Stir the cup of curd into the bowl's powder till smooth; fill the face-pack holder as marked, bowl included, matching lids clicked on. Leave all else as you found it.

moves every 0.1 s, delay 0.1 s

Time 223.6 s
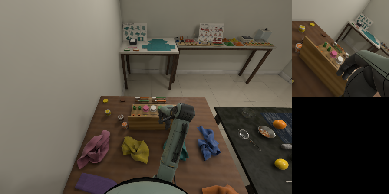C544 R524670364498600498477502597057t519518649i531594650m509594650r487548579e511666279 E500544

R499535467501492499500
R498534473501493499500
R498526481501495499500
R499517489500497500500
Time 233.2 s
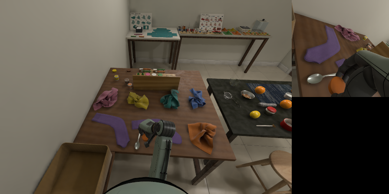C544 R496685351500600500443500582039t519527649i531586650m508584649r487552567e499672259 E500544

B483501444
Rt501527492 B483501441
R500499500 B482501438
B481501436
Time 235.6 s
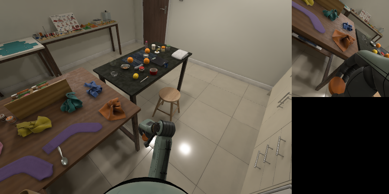C544 R496685352500600500443500582039t518527648i531586650m508584649r487552567e499672259 E500544

B516500483
B521500475
B527500470
R501500500 B533499465
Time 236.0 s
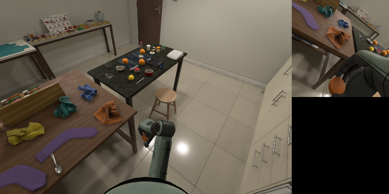C544 R496685352500600500443500582039t518527648i531586650m508584649r487552567e499672257 E500544

B538499458
B542498454
B547498450
B551497447
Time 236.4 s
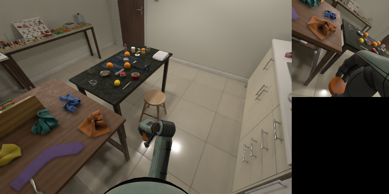C544 R496685352500600500443500582039t518527648i531586650m508584649r487552567e499672256 E500544

B554497443
B557496441
B560496440
B562496439
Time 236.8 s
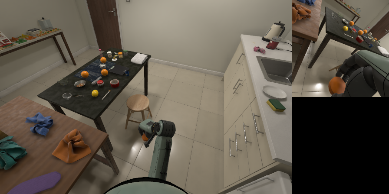C544 R496685352500600500443500582039t518527648i531586650m508584649r487552567e499672255 E500544

B563496438
R501500500t504527493i497483496 B564495437
B563495438
B563496440
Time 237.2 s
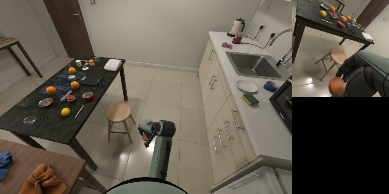C544 R497685352500600500443500582039t519526648i531586650m508584649r487552567e499672255 E500544

B562496442
B560496442
B558496444
B556496447
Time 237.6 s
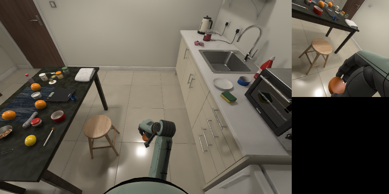C544 R497685352500600500443500582040t520526648i530586650m507584649r487552567e499672255 E500544

B552497451
B548497456
B544497458
B539498462
